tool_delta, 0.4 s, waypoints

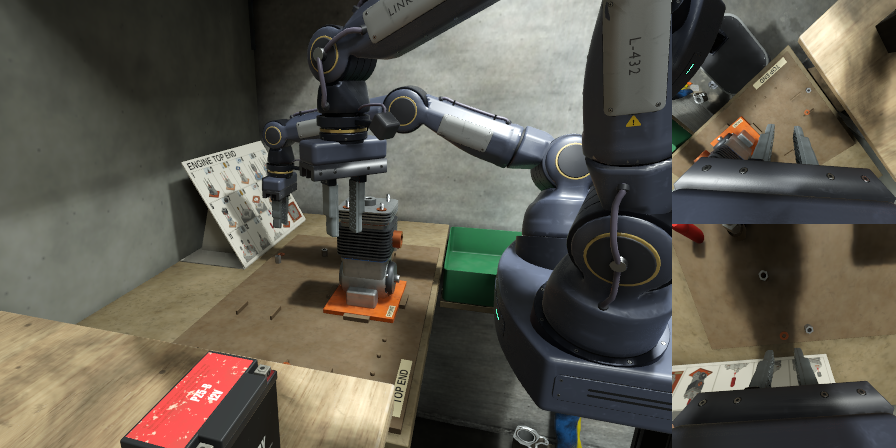R -148 337 1060, -5 100 2, -30 0 -95, 28. L 9 191 577, 0 100 0, -88 0 -47, 26. Base. Camera 1242, 0 31 95, 100 1 0

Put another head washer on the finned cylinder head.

R501500583500498500500 L500499500500500500500 B500500500
